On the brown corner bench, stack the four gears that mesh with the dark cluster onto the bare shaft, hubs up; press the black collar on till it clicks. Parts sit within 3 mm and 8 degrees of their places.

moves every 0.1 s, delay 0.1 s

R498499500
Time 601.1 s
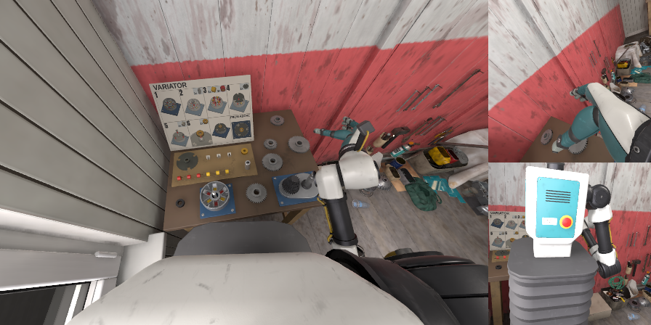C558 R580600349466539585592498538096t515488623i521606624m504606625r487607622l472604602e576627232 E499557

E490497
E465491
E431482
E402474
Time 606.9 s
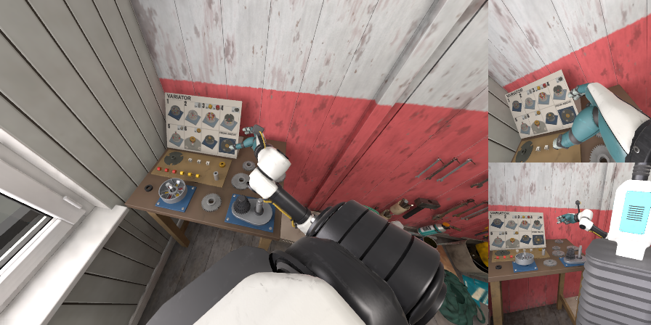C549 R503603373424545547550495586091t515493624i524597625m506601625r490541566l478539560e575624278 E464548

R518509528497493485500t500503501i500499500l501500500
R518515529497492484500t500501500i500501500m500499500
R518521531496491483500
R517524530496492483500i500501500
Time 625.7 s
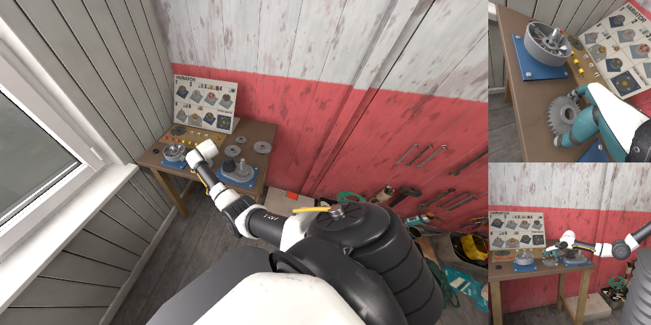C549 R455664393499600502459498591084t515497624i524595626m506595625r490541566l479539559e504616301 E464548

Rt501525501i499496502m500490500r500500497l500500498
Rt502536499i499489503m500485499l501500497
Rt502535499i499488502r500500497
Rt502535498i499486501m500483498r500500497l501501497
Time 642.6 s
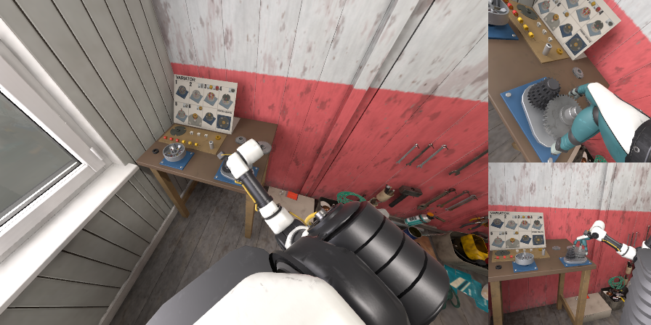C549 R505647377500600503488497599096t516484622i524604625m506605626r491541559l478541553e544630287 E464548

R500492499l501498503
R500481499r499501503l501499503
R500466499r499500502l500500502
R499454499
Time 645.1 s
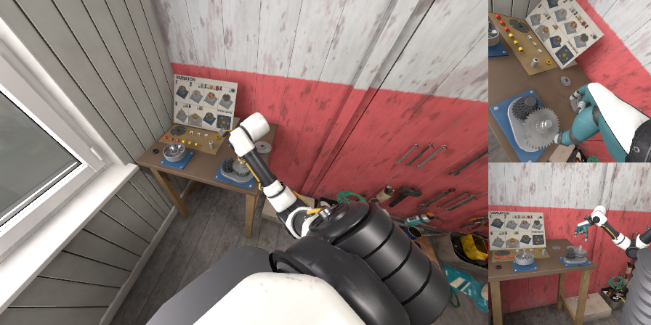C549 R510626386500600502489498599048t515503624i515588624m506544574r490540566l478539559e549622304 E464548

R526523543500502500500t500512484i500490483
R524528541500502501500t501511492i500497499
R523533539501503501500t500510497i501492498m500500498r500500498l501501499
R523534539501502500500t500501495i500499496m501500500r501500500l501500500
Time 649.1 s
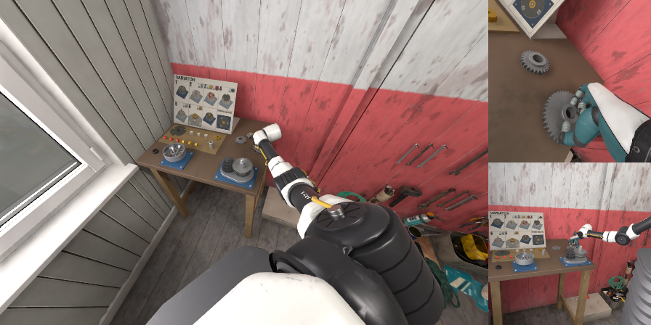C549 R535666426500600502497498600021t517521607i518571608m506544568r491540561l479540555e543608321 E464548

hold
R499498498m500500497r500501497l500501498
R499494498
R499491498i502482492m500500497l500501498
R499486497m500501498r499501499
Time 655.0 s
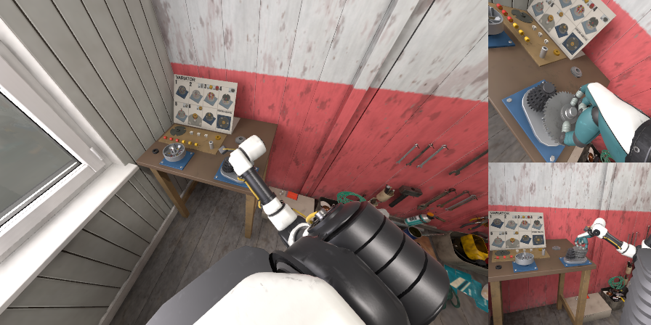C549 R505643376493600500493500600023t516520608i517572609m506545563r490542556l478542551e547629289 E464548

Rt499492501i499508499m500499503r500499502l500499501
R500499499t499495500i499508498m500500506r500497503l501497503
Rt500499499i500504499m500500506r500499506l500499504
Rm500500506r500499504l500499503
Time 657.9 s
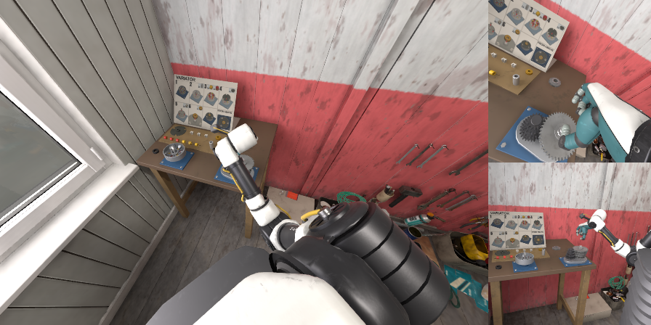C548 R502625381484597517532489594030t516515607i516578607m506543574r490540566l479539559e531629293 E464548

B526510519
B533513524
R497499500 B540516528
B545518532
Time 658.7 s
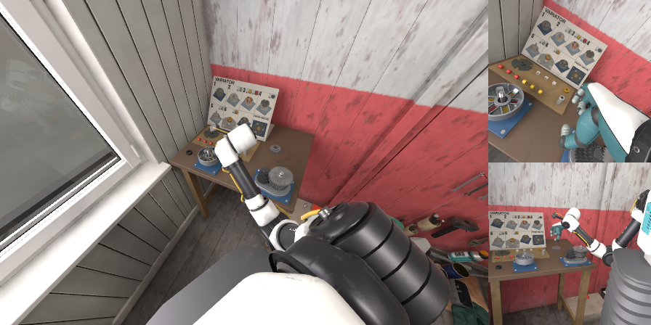C549 R503625380484597517532489594030t516515607i516578607m506543574r490540566l479539559e532628292 E464548

B548519536
B546518533
B541516529
B535514525
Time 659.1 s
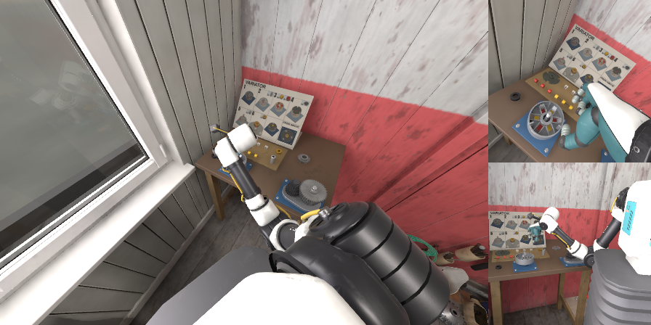C549 R503625380484597516532489594030t516515607i516578607m506543574r490540566l479539559e531628293 E464548

B529511521
B521508515
B513505510
hold
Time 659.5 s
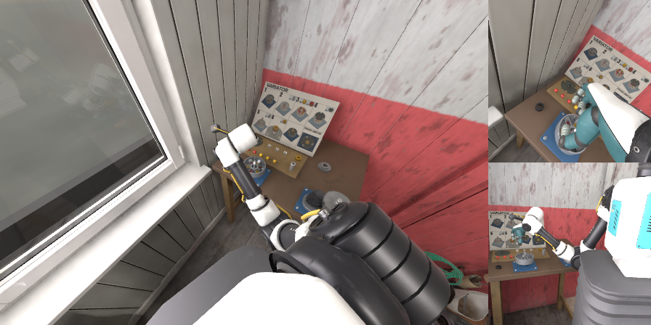C549 R504625380484597517532489594030t516515607i516578607m506543574r490540566l479539559e534628292 E464548

hold
hold
hold
hold
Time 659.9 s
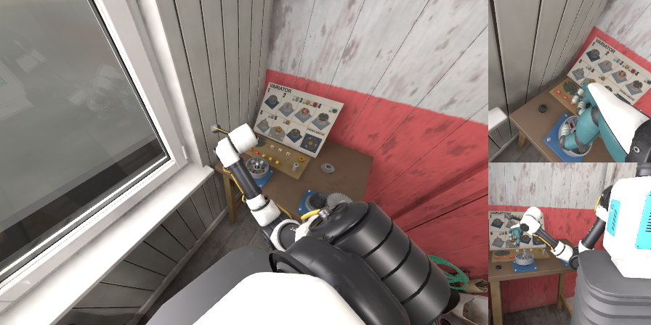C549 R503625380484597517532489594030t516515607i516578607m506543574r490540566l479539559e532628292 E464548

hold
hold
hold
hold
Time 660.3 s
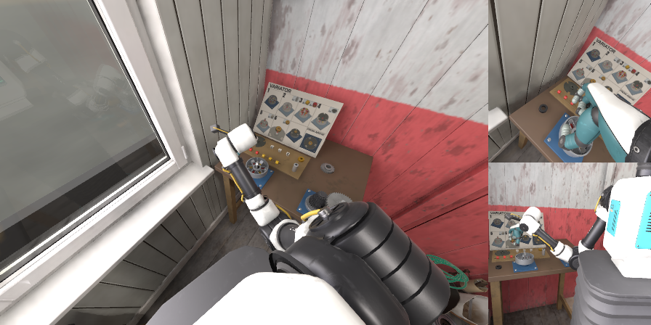C549 R503625380484597517532489594030t516515607i516578607m506543574r490540566l479539559e533628292 E464548

Ri500500501
Rt501498504i499504506
Rt503491512i499513514
Rt499482516i499522515
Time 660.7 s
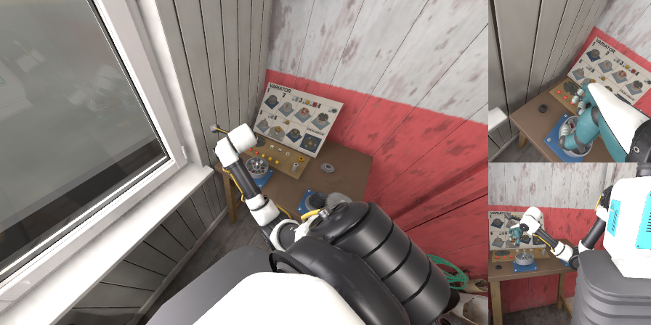C549 R503625380484597517532489594036t517512612i515584615m506543574r490540566l479539559e532628292 E464548

Rt500478512i501519510
Rt500482504i501509503
Rt499490499i500505499
Ri500503499
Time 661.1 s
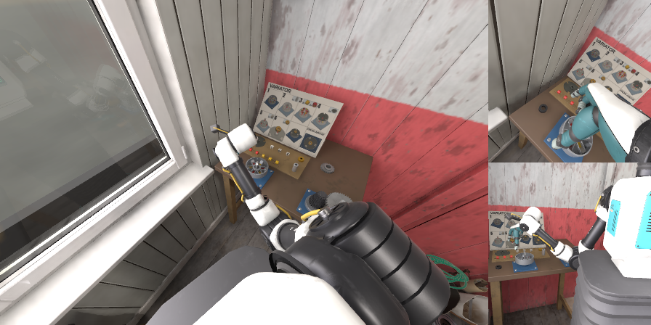C549 R503625380484597517532489594069t517489623i515603624m506543574r490540566l479539559e532628292 E464548

hold
Rt499506501i500495501
R498499501501503501500t500518502i500482502
R496500503502506502500
R494504505504511503500t500513500i500487500
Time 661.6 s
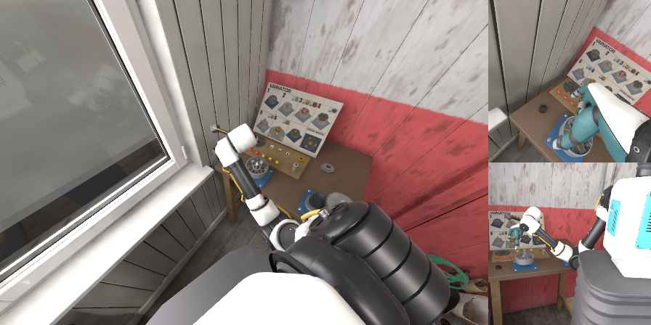C549 R502625381484597518535489593054t515499625i515593625m506543574r490540566l479539559e531628292 E464548

R493509506505515504500t500511500i500489500
R493513506505517505500t500507500i500493500
R494515505506517506500t500509500i500493500
R495515504506518506500t500501500i500498500
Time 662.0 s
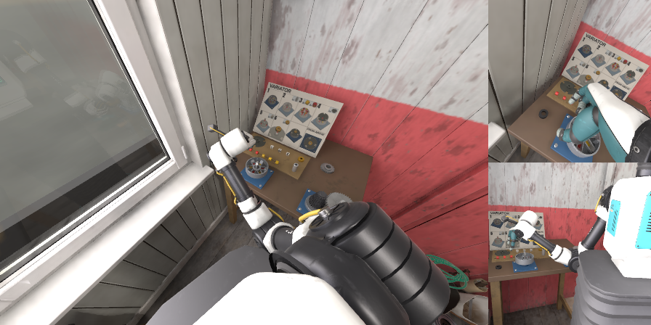C549 R500628384483595526550486585036t515511625i515581625m506543574r490540566l479539559e526629289 E464548

R496516503506518506500t500502500i500496500
R495516503506518506500t500501500i500497500
R495517503506518506500t501513498i501486498m500500498r500501498l500501499
R495516503505518505500t500501500i500498500m500500501r500500501l500500501
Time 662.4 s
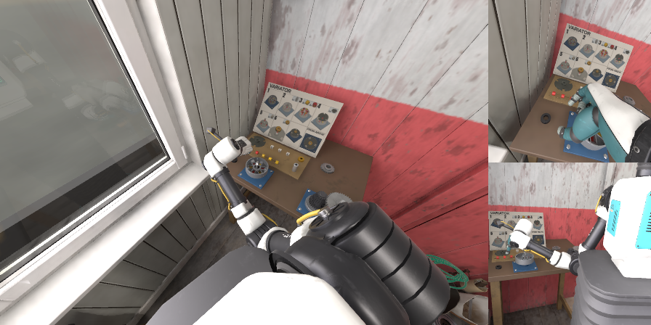C549 R498636386483591539572485567030t515515625i515576625m506543574r490540566l479539559e520629285 E464548

R495516503505518505500t500499500i500503500m500500501r500500501l500500501
R495516503506518506500t499496501l500500501
R495517503506518506500
R496516503506518506500
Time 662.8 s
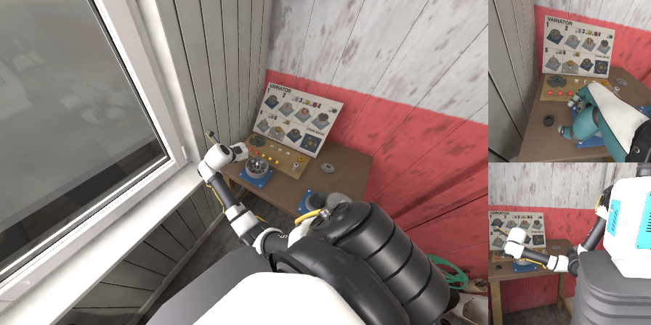C549 R497643388487586549588487546028t515517625i515576625m506543574r490540566l479539560e516628285 E464548

R496515503506518505500
R495516504506518506500
R494516504505518506500
R494515504505517506500
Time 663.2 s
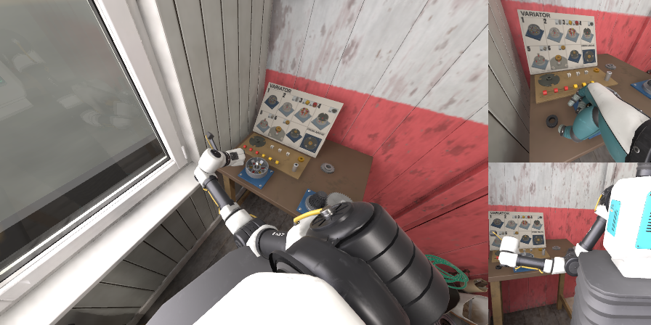C549 R496648390493582557596490526028t515517625i515577625m506543574r490540566l479539560e513626287 E464548

R494514504505516505500
R495511504505514504500
R497507503503510503500
R498502501502506502500
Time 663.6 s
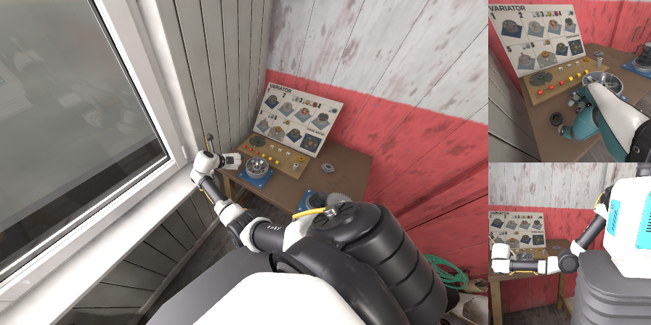C549 R494655393502577564600497502028t515517625i515577625m506543574r490540566l479539560e507621293 E464548

hold
hold
hold
R499505504500503501500
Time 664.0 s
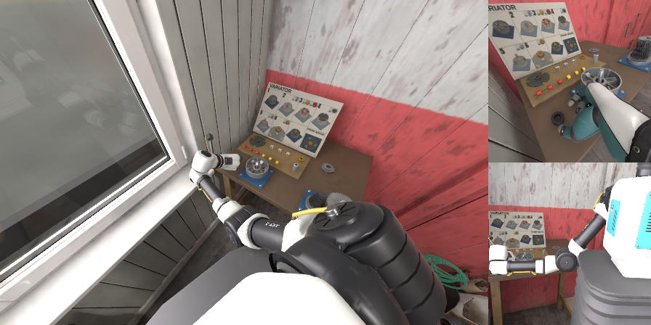C549 R494655393503576565600498498028t515517625i515577625m506543574r490540566l479539560e506621294 E464548

R499511509499506501500
R499514512500506500500
R499512510500504500500
R500510508
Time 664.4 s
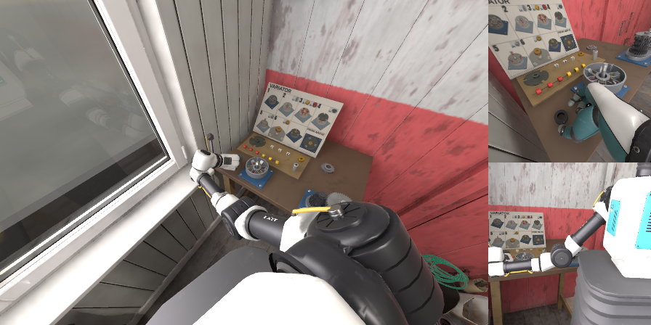C549 R493660397507577564600498492028t515517625i515577625m506543574r490540566l479539560e504617299 E464548

R501507507
R501506505
R500504504
hold
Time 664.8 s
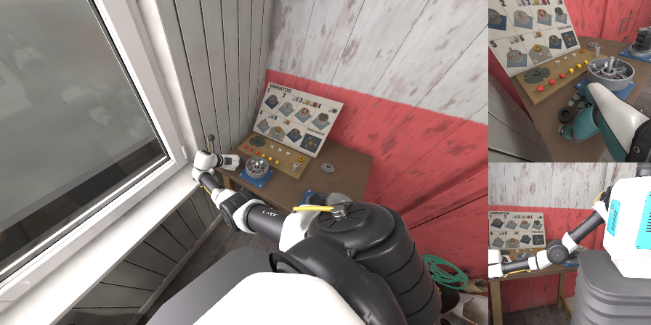C549 R494664400507577564600499491028t515517625i515577625m506543574r490540566l479539560e503613304 E464548

hold
hold
Rt499514499i500489500
hold
Rt499514499i500489500
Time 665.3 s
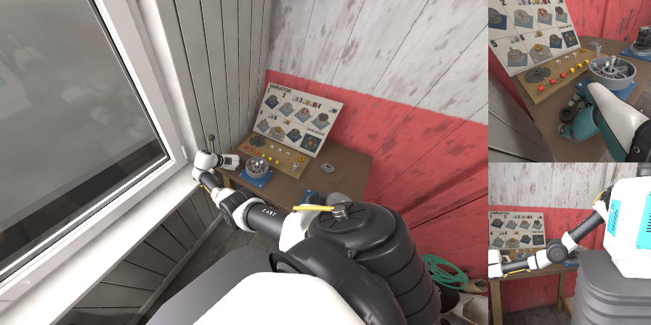C549 R493664401506576564600499491020t517523625i515572625m506543574r490540566l479539560e502612305 E464548

R501500498t499504499i501495499
Rt500515495i502484495m500500497r500500498l500500498
Rt501526490i504473490r500500497l501500497
Rt501531488i504472489m500500497
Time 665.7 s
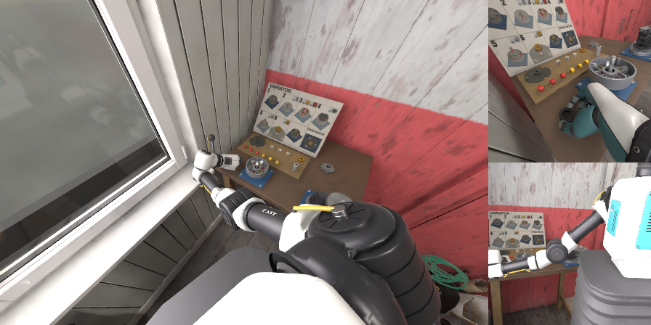C549 R494664401507576564600499491016t517525624i515568625m506543573r490540565l478539559e503612305 E464548

Rt501531488i504472489m500500497r500500497l501501497
Rt501531489m500500497r500500497
Ri505471489m500500497l500500498
Rm500500497r500500497l500500498
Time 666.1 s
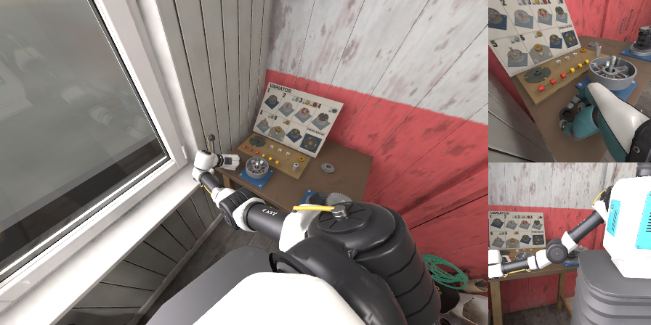C549 R494664401507576564600499491015t517526624i515568625m506543569r490540561l479540555e503612305 E464548

R500499498
R500495498m500500497r500501497l500501498
R500490498
R500484499500499500500t501524492i504478493m500500497r500501498l500501498
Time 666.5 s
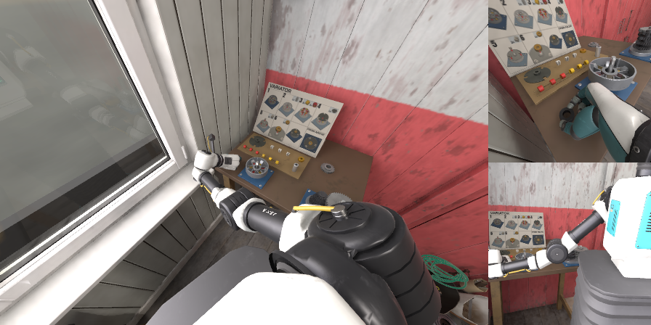C549 R494663400507577564600499491015t516526624i515568625m507543565r491541558l479541553e503613304 E464548

R501479498500498500500t500515496i502486497m500501498r499501498l500501498
R505470495500494500500t500514497i502487497
R510461492500491500500m500501499r499501499
R517456488500489500500m500501499r500502499
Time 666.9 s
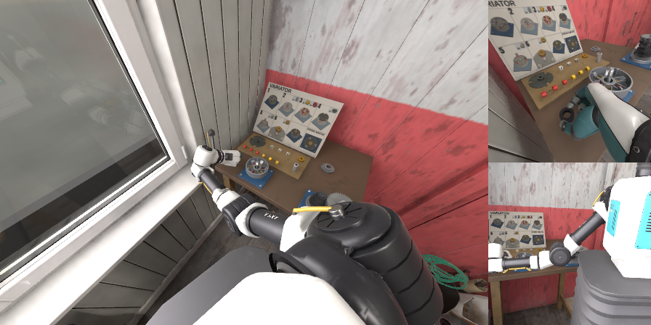C549 R495653399502577564600499498016t515526624i515569625m506544563r490542556l478542551e507618299 E464548

R522454485501488500500t501517495i502483495
R527457480501487499500t502520494i503480494r500501500
R532459477501486499500t502523493i503477493
R532468477500488499500t503526491i504474491
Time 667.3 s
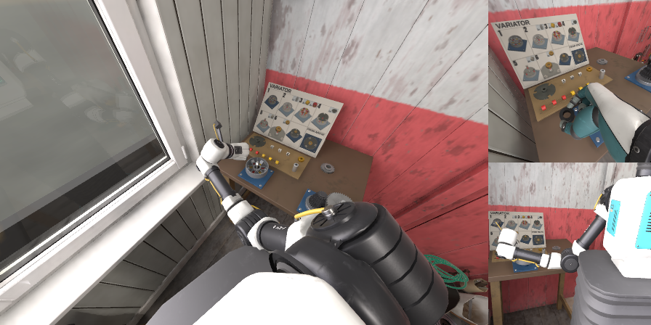C549 R503638393493577564599499513016t516526624i515569625m506545562r490543556l478542551e514625293 E464548

R527478481500491500500t503529489i504472489
R517488487500495500500t503530489i505471489
R507495493t501522493i504478493
R501498497t500513497i502486497r500501499
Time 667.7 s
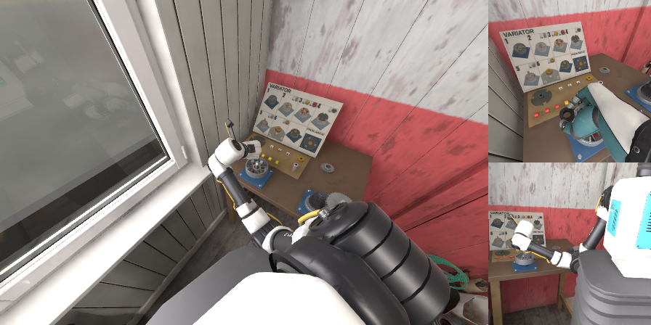C549 R512631387485577562597499524016t516526624i514569625m506545562r490543556l478542551e526630286 E464548

hold
hold
hold
hold
B497499500
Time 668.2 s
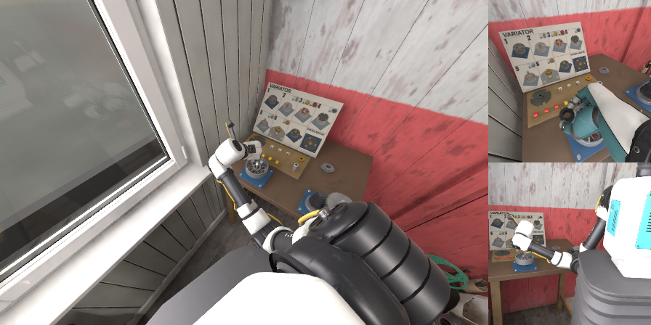C549 R512631387486577562597499524017t516525624i514569625m506545562r490544555l478542551e526630286 E464548

B491497500
B481495500
B470492500
B461489500
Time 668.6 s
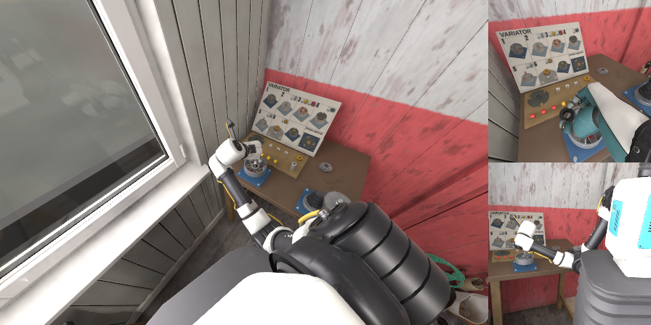C549 R513631386486577562597499524017t516525624i514569625m506545562r490544555l478542551e528630285 E464548

R502497496501499500500 B454487500
B447485500
B441484500
B438483499
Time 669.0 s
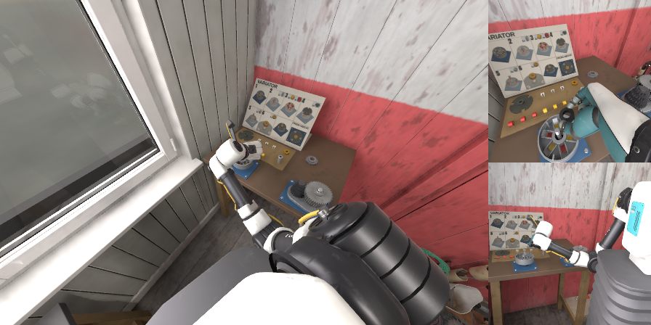C549 R513631386485577563597498525017t516525624i514569625m506545562r490544555l478542551e527630285 E464548

B435482499
B435482500
R500498499 B436482500
B439483500
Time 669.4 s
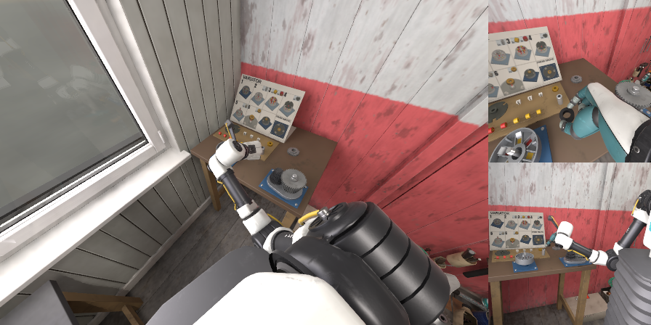C549 R512631387485577563597498525017t516525624i514569625m506545562r490544555l478542551e524630288 E464548

B444484500
B450486500
B457488499
B465491499
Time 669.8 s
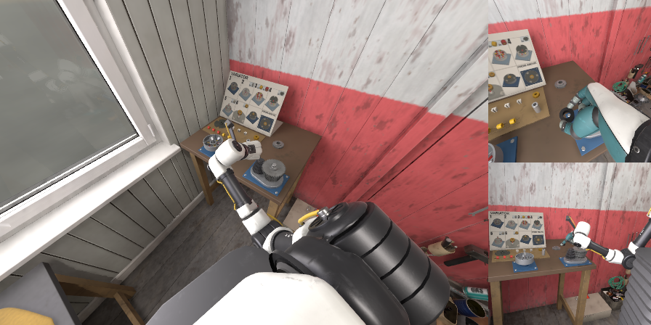C548 R512631387485576563597499525017t516525624i514569625m506545562r490544555l478542551e525630287 E464548

B475493500
B485496500
hold
hold
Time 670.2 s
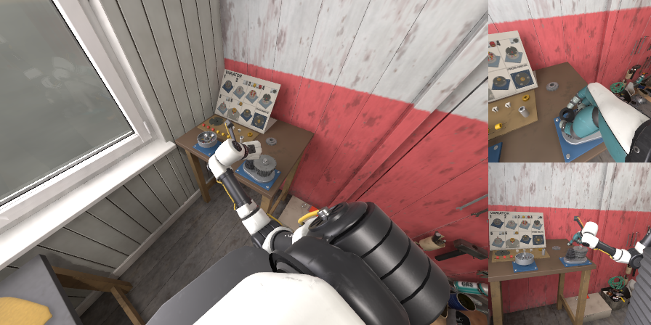C548 R511631387485576563597499525017t516525624i514569625m506545562r490544555l478542551e525630287 E464548

hold
hold
hold
hold
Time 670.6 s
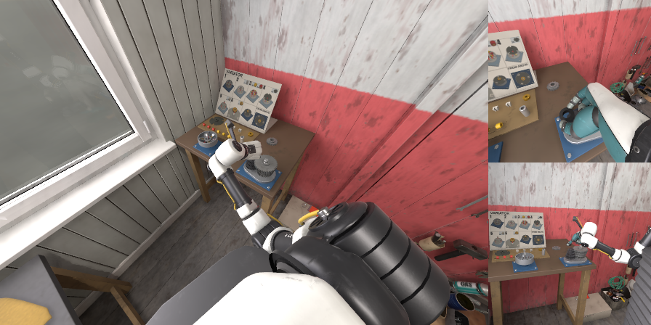C549 R512631387485577563597498525017t516525624i514569625m506545562r490544555l478542551e527630286 E464548

hold
hold
hold
R506496495500497500500
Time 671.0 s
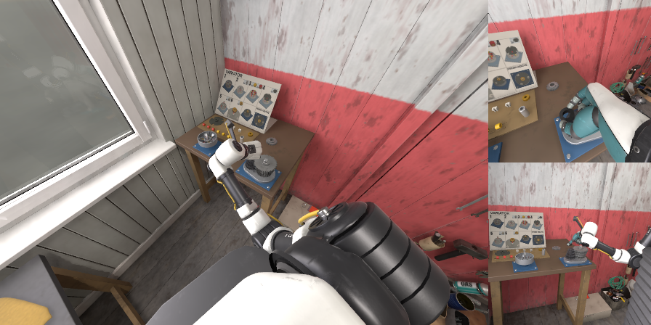C549 R512631387485577563597498525017t516525624i514569625m506545562r490544555l478542551e526630286 E464548

R515493489500493500500
R525492482500488500500
R531493478500484500500
R534497476500483500500
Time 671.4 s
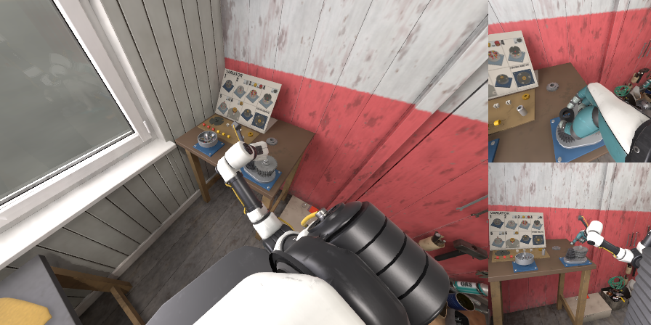C549 R520629381477577560593499538017t516525624i514569625m506545562r490544555l478542551e542632281 E464548

R532501477500483500500
R524505482500486500500
R516506487500490499500
R507504493500495500500
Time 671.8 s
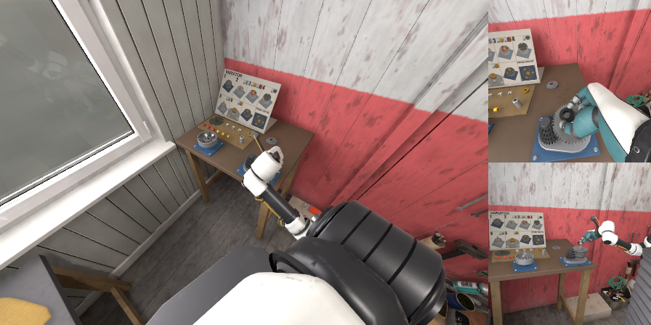C549 R530631374466577555584498555017t516525624i514569625m506545562r490544555l478542551e570627276 E464548

hold
hold
hold
hold
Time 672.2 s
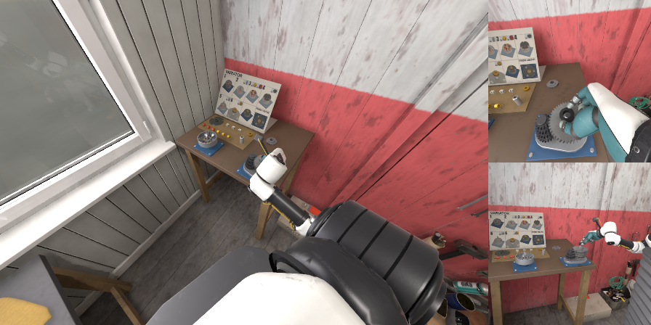C549 R530631373465576554583499556017t516525624i514569625m506545562r490544555l478542551e574625276 E464548

hold
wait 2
R498499500
hold
R498499500
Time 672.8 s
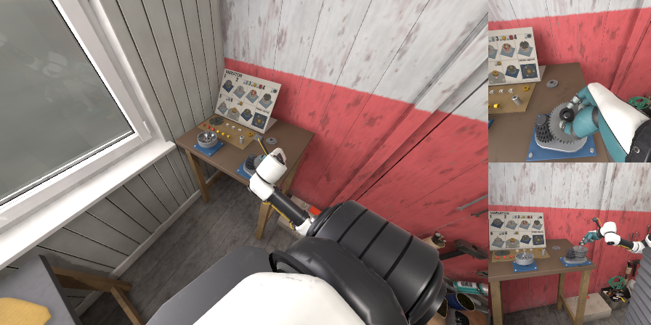C549 R530631373465577554583499556017t516525624i514569625m506545562r490544555l478542551e574625276 E464548

hold
hold
R501502502501500500500
R503506504502500500500
R504509504503500499500
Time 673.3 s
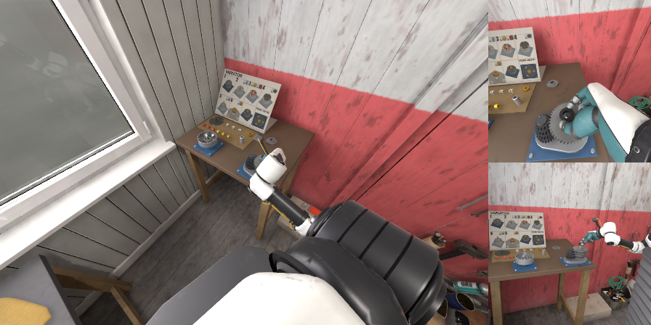C549 R531633374465576555583498556017t516525624i514569625m506545562r490544555l478542551e575625275 E464548

R502509503
R500508501
R499507500
R499508500
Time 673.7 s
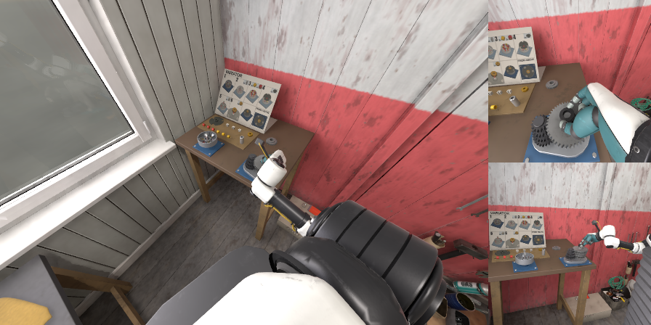C549 R532636375465575556583496556017t516526624i514569625m506545562r490544555l478542551e575625274 E464548

R499508500
hold
Rt501517496i503483495r500499500
R499499500t501520494i504479493
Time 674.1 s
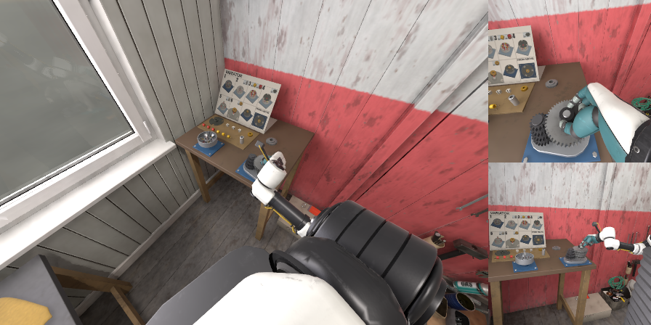C549 R532638375465575557583496556016t516526624i514569625m506545562r490544555l478542551e575625273 E464548

R498496500t501523493i504477492
Rt502526492i504474491
R498496500t500518495i502482495
Rt502520494i503480494
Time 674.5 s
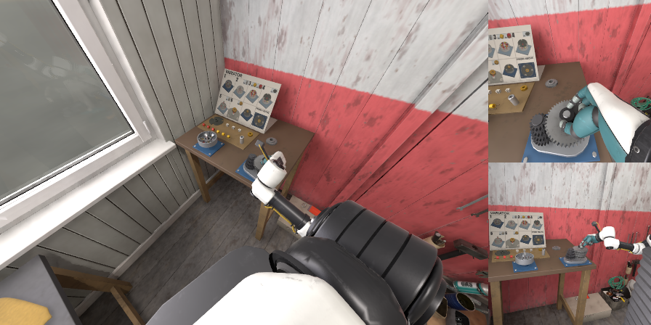C549 R532637375465575556583497556016t516526624i515569625m506545562r490543555l478542551e575625273 E464548

Rt502523493i503477493
Rt503526491i504474491
Rt503529490i505472489
Rt503530489i505470488
Rt502515496i503484496
Rt500499500i499500500
Rt500498500i499502500
Rt500496500i500504500
Rt500491500i500508500m500499503r500499502l500499501
